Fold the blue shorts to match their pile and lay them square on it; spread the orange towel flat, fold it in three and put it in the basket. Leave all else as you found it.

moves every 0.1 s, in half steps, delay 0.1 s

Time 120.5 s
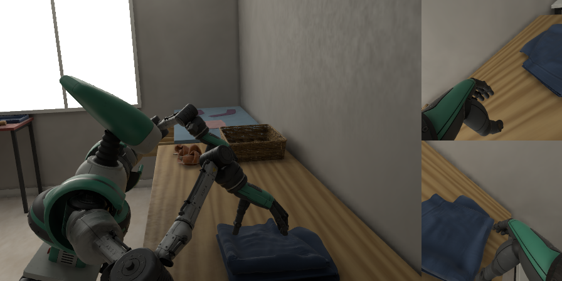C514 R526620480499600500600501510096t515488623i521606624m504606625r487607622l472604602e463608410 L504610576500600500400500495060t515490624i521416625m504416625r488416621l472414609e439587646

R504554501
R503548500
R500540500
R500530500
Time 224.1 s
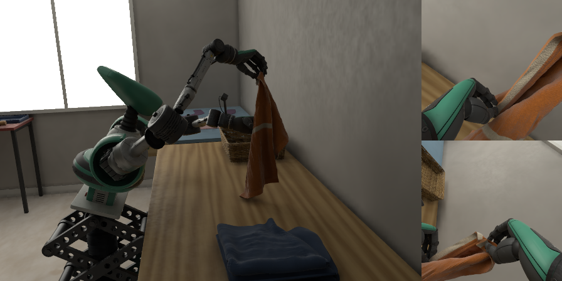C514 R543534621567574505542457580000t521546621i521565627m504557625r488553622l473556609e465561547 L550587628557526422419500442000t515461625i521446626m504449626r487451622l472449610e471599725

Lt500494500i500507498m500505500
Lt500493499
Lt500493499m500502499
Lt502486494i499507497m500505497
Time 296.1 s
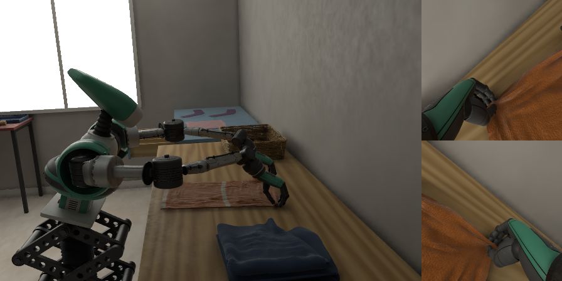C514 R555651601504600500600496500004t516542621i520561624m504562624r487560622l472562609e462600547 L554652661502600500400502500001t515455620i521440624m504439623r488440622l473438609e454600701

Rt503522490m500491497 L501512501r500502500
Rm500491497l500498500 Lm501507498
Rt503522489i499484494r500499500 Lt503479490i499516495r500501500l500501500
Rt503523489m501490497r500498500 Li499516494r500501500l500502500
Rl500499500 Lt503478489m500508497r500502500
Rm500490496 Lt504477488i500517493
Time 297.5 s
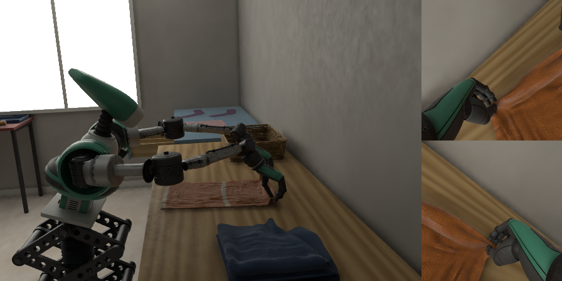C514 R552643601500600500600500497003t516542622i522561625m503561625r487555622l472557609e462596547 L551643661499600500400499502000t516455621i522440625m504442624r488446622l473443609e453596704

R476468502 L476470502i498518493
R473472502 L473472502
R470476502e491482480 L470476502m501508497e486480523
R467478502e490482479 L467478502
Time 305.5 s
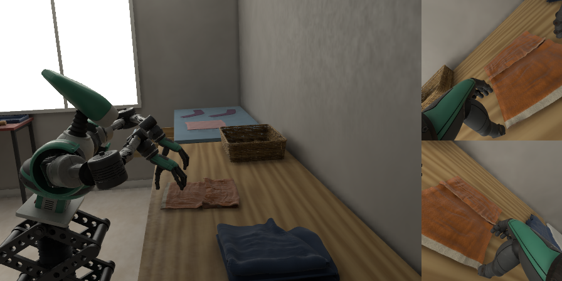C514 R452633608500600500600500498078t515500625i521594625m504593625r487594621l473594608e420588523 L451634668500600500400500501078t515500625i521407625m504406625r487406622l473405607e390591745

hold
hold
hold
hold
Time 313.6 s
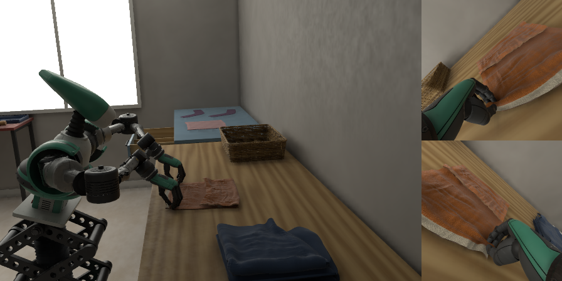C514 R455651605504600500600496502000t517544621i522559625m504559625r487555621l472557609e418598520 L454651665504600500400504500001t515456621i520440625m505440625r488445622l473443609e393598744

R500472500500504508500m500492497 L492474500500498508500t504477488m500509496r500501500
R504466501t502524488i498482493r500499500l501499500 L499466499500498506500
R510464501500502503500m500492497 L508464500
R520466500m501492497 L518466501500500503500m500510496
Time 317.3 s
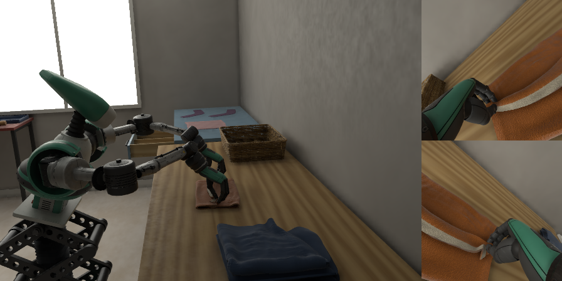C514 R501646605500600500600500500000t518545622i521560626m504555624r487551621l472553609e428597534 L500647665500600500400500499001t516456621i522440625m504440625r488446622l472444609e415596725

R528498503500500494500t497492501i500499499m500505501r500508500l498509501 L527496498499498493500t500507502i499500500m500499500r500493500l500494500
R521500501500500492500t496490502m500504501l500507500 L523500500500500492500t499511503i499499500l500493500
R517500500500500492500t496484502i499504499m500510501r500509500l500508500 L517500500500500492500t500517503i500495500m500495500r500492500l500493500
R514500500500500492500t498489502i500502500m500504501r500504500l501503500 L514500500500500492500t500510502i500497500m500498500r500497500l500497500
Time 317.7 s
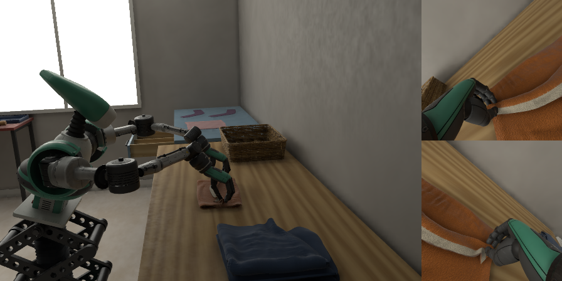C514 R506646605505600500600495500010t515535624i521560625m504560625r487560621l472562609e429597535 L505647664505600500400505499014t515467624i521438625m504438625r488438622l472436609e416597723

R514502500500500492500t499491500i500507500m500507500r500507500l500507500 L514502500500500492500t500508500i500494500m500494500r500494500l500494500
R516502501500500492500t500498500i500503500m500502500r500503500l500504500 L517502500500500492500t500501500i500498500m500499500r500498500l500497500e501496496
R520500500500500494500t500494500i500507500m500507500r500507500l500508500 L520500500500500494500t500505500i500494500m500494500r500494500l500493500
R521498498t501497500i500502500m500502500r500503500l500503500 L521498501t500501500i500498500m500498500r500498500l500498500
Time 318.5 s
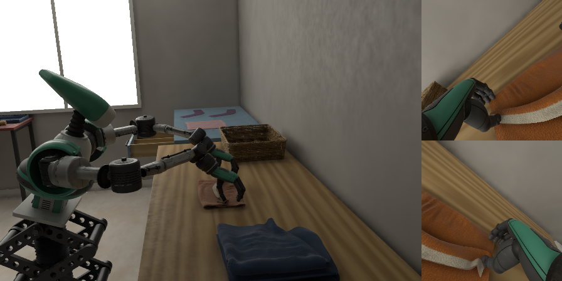C514 R514646605510600500600490500037t515519624i521571625m504571625r487572621l472574609e431598538 L513647665510600500400510499034t515478625i521429625m504429625r487428622l472427609e418597720

R523500497t500492499i500507500m500507500r500507500l500507500 L523498500t500508499i500493500m500494500r500494500l500493500
R523500500t500496500i500503500m500503500r500503500l500503500 L523498500t500503499i500498500m500499500r500499500l500498500
R524498501t500493500i500506500m500506500r500506500l500506500 L524498498t500508499i500494500m500494500r500494500l500494500
R523498500t500497500i500503500m500503500r500503500l500503500 L523498500t500504500i500498500m500497500r500497500l500498500
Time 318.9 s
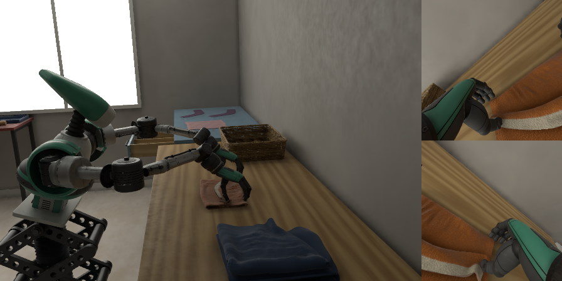C514 R519646605510600500600490500052t515511624i521577625m504578625r487578621l472580609e432598541 L518647664510600500400510499046t515485624i521424626m504424626r487424622l472421610e420598717

R523500500t500494500i500506500m500506500r500506500l500506500 L523498500t500509500i500493500m500492500r500492500l501495500
R523500500t500497500i500503500m500503500r501503500l500503500 L523498500t500504500i500497500m500497500r500497500l500498500
R523498500t500495500i500506500m500506500r501506500l500504500 L523498500t501508500i500493500m500493500r500493500l500493499
R523498500t500498500i500504500m500504500r500504500 L523500500t501503500i500497500m500497500r500497500l500496500
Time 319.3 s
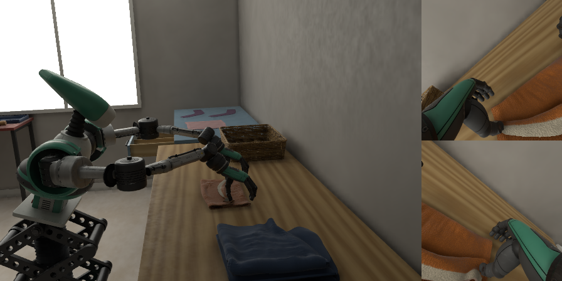C514 R525646605510600500600490500065t515504624i521584625m504584625r488585621l472587610e434599546 L524646665510600500401510499063t515494624i521417626m504417626r487416622l473415609e423599712

R523498500t500496500i500506500m500506500r500506500l501503499 L523500500t501507500i500493500m500493500r500494500l500493499
R523498500l500503499 L523498500
R520496500t500498501l500503499 L520494500
R516490501t500500501 L517490500t499500500
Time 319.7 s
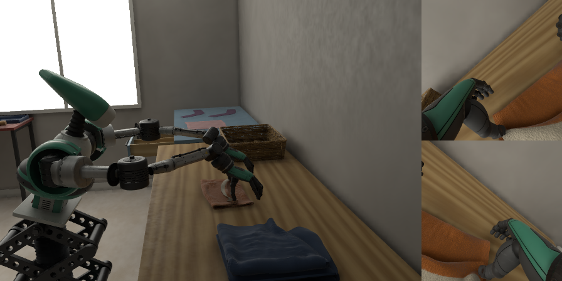C514 R529646605510600500600490500075t515499624i521590625m504590625r488590621l473591609e435600549 L528646665510600500400510498076t516501624i521410626m504410626r487410622l473409609e425599707

R514482500t500502501 L513482498t499496501
R513474498t500503500e503484511 L511474500
R508466500t500503500 L508466500t500496501
R506460500 L507460499t500498500e503478489
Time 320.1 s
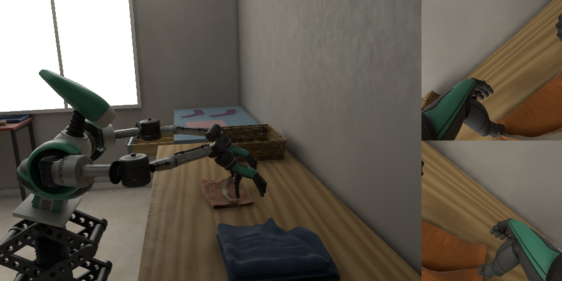C514 R532641605510599500599490500073t515502625i521590625m504590625r488590621l472592608e436597552 L531642665510599500401510498072t515497625i521410626m504410626r487410622l473409609e426598704

R504456501 L504456501
R503458500t500501500 L503456500
R500464500 L500464500
R500476500 L499476499
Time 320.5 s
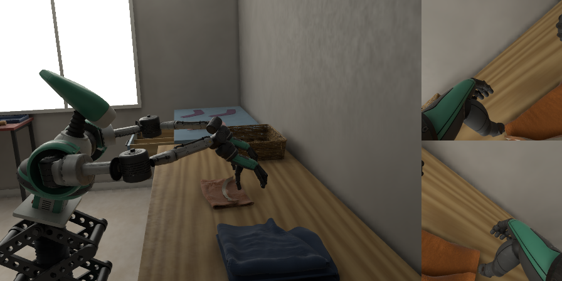C514 R533634605510599500599490500072t515503625i521590625m504590625r488590621l472592608e436595553 L532634665510599500401510498071t515496625i521410626m504410626r487410622l473409609e426594703

R500488500 L500488500
hold
hold
hold
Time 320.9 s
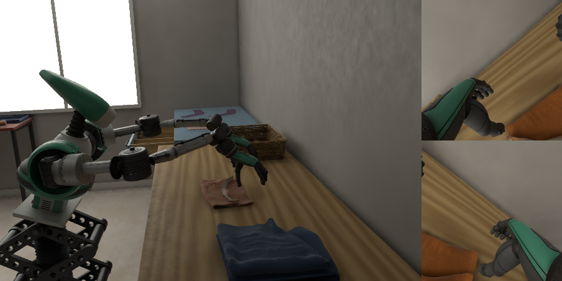C514 R533631605510599500599490500071t515503625i521590625m504590625r488590621l472592608e436594553 L532632665510599500401510498071t515496625i521410626m504410626r487410622l473409609e426593702

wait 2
R494498509500496497500t500494500i500506500m500506500r500506500l500505498 L494498500500504497500t500507500i500494500m500494500r500493500l499494497
R487498518501492496500t500491500i500509500m500509500r500509500l500508497 L490496499499508496500t500510500i500491500m500491500r500490500l500492497
R480496531503486494500m500508500 L486494497499512493500t500508500
R475494540503480491500 L483494497497514492500l499494497
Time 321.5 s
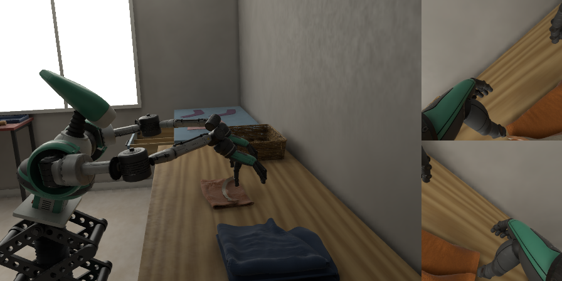C514 R531631608512599501599488503086t515496625i521597626m504597626r488598622l473597606e435594552 L531631664512599499401512502087t515504625i521402626m503403626r487402622l473405607e426593705

R472494545501476490500i500501500e494500480 L479494496499518490500
R468496547503476489500e493498479 L476494496497520489500
R468496547504474490500 L475496495497520489500
R468498544504474490500 L473496496497520489500
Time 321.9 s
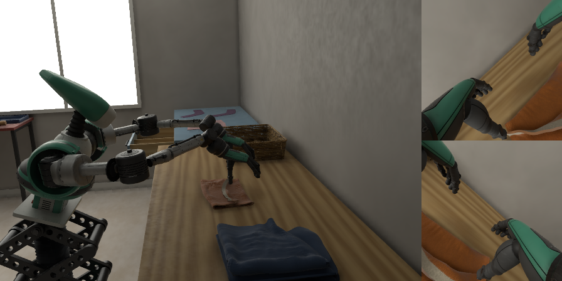C514 R525630618520598506595479522090t515494625i521599625m504599625r488599621l473598606e434594547 L526630663521598495404521516090t515506625i521401626m504401626r487400622l473403606e421595715

R466500540503474489500 L473498496497520489500
R469500537504474487500 L476498496497520489500
R468498536506474489500 L476500496497520489500
R468500533504474490500 L473500496497520489500
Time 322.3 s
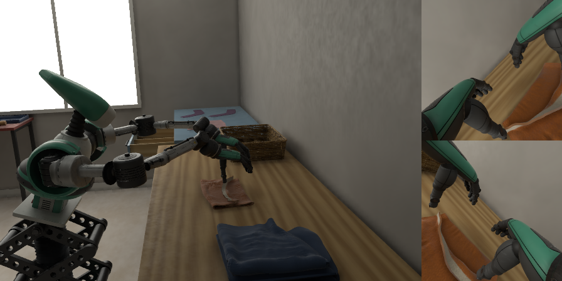C514 R518630626526596513588471538090t515494625i521599625m504599625r488599621l473598606e433597543 L521630662528596490409529529090t515506625i521401626m504401626r487400622l473403606e416597723

R466502531503478491500 L473502496497518492500
R466508529501484493500 L473510496497514494500e480504526
R469524526e499506496 L473524496
R473538519500496500500 L476536496
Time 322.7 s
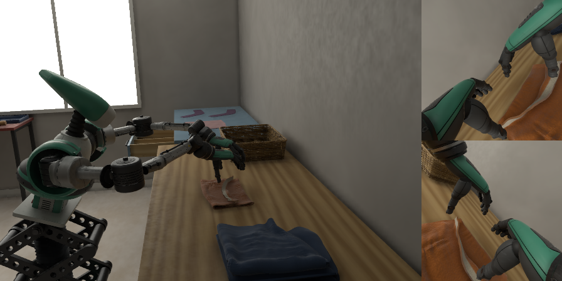C514 R512631632530594517581466547090t515494625i521599625m504599625r488599621l473598606e432598541 L516631661531594486414534537090t515506625i521401626m504401626r487400622l473403606e413599727

R483540511 L486542497500500500500
R493538504 L494542500
R500530500 L500534500
R500522500 L500526500
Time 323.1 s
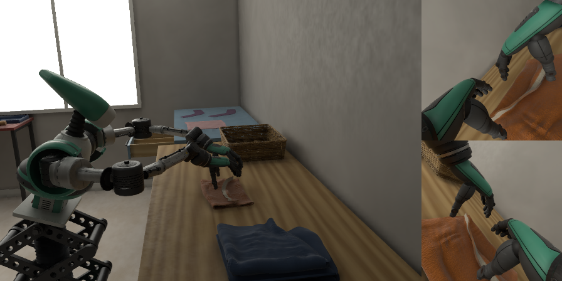C514 R510640634529594517581466548090t515494625i521599625m504599625r488599621l473598606e432602541 L514640661531594486414534537090t515506625i521401626m504401626r487400622l473403606e411602729

R499510499
hold
hold
R500500500
L500500500
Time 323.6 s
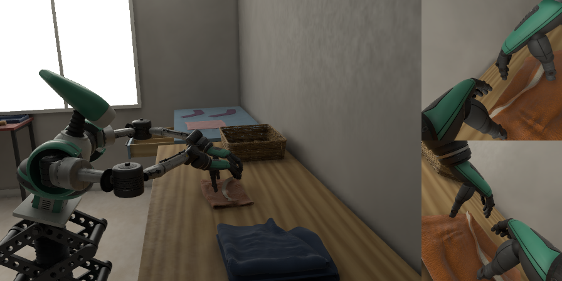C514 R510641634529594517581466548090t515494625i521599625m504599625r488599621l473598606e432603541 L514642661531594486414534537090t515506625i521401626m504401626r487400622l473403606e411603729

R499500501 L503500500
R500500503 L506500500
R500500506 L511500500
R500500506501500499500 L517500500
R500500508 L520500500
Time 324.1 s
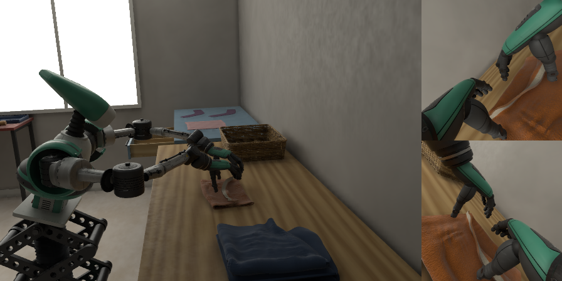C514 R510642635529594517581466548090t515494625i521599625m504599625r488599621l473598606e432603541 L516642661531594486414534537090t515506625i521401626m504401626r487400622l473403606e413603728

R501500510 L520500500
R501500510 L523500500
R503500508 L524500501
R504502510 L523500500
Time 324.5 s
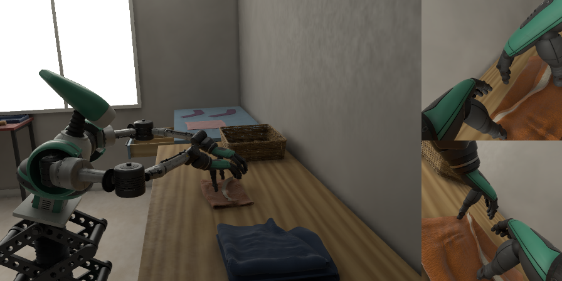C514 R510642637529594518581466548090t515494625i521599625m504599625r488599621l473598606e433603543 L520643661531594486414534537090t515506625i521401626m504401626r487400622l473403606e415603725

R506502511 L521500498501500499500
R507500513 L524500498
R510500513 L524500498
R511500511 L524500498
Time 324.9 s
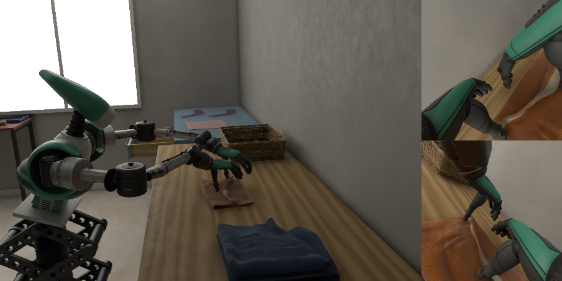C514 R511642639529594518581466548090t515494625i521599625m504599625r488599621l473598606e434604546 L525643661532594487414534537090t515506625i521401626m504401626r487400622l473402606e418604721

R513500510 L521500498
R513498507 L518500498e510494484
R516500501e504494510 L514498500
R518498501e504492513 L510498499
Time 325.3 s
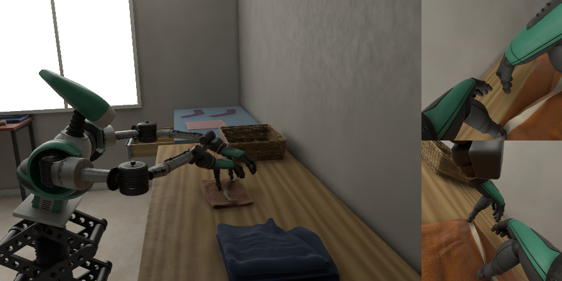C514 R514643641529594518581466548090t515494625i521599625m504599625r488599621l473598606e435604548 L529643661532594487414534537090t515506625i521401626m504401626r487400622l472402606e420604718

R523498500 L510498499
R523498500 L508498500
R524500498 L507500499l500498499
R524500498 L507498499
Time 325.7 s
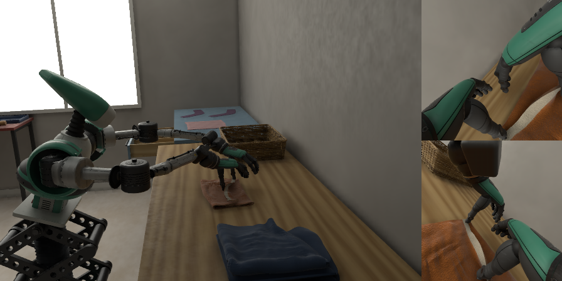C514 R519642641529594518581466548090t515494625i521599625m504599625r488599621l473598606e436603552 L532643660532594487414534537090t515506625i521401626m504401626r487400622l472402606e421604715

R523500497 L506498500
R520498494 L504498501
R520498494
R520498491 L501498499
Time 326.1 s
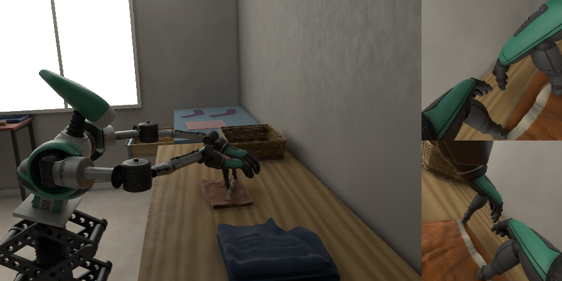C514 R524642640529594518581466548090t515494625i521599625m504599625r488599621l473598606e436603554 L533643660532594487414534537090t515506625i521401626m504401626r487400622l473401605e422604714

R521500490 L503498500
R520498489
R515500490
R511498491
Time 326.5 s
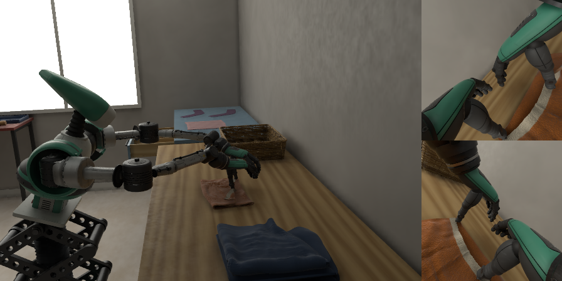C514 R528642638530594518581465548090t515494625i521599625m504599625r488599621l473598606e436604555 L533643660532594487414534537090t515506625i521401626m504401626r487400622l473401605e422604714

R508498494
hold
R501500499 L500500500
hold
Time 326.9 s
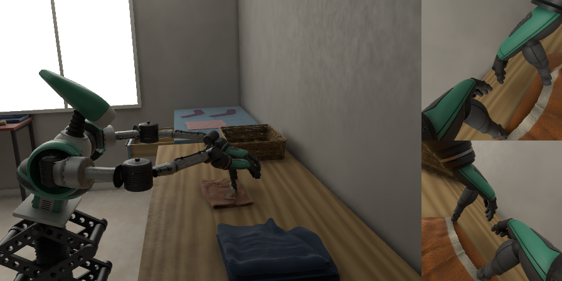C514 R530642637530594518581465548090t515494625i521599625m504599625r488599621l473598606e437604556 L533643660532594487414534537090t515506625i521401626m504401626r487400622l473401605e422604714

hold
hold
R496498496
R494496492 L500496500
R493496485
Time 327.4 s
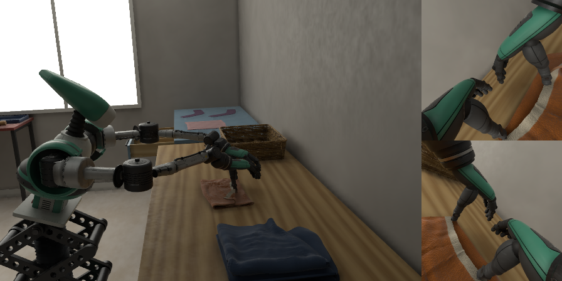C514 R529643636530594518581465548090t515494625i521599625m504599625r488599621l473598606e436604555 L533643661532594487414534537090t515506625i521401626m504401626r487400622l473401605e422604714

R490496482 L499494499
R491498477e494490477 L499492499
R491496477e494490477 L500490500
R494496475499500501500 L500490500499500501500
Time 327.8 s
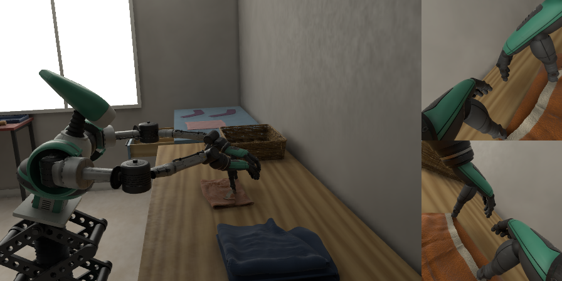C514 R528642632530594518581465548090t515494625i521599625m504599625r488599621l473598606e435602550 L533642660532594487414534537090t515506625i521401626m504401626r487400622l473401605e422603714

R497500475 L499492501
R501500473 L499490501
R501500473 L497488500
R503500472 L497486500
